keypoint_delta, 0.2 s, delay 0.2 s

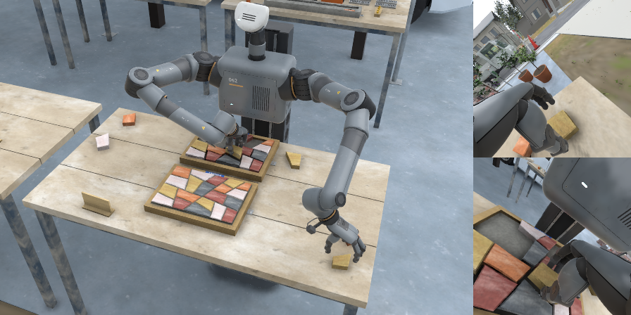R -7 1142 1484, 0 100 0, 52 0 85, 37, tips 17 19 123, 26 72 125, 6 72 124, -13 42 57. L 338 1166 956, 2 100 1, -94 1 33, 71, tips 17 -3 124, 28 -90 125, 6 -91 125, -13 -41 66. Base. Camera 1190, 0 63 78, 100 0 0

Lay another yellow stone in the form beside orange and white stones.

R500500500507499513492499488t501516497i499492498m500492498r500500500 L500500498496500499505500497t499500500i500501500m500500500r500500500 B500500500
